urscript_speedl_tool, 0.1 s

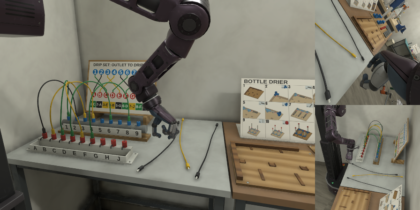R 18 294 625, -13 98 -15, 99 12 -7, 11, tips 14 23 90, 15 56 92, 5 36 62, -8 34 55, -18 32 50. Base. Camera 420, 0 27 96, 100 1 0

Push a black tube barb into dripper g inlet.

speedl(in_tool([0.017, -0.117, 0.061, 0.16, -0.06, 0.66]), a=5)
rq_move(220)
set_thumb([0.000, 0.000, 0.000])
set_index([0.000, 0.000, 0.000])
set_middle([0.000, 0.000, 0.000])
set_ring([0.000, 0.000, 0.000])
set_little([0.000, 0.000, 0.000])
set_base([0.000, 0.000, 0.00])
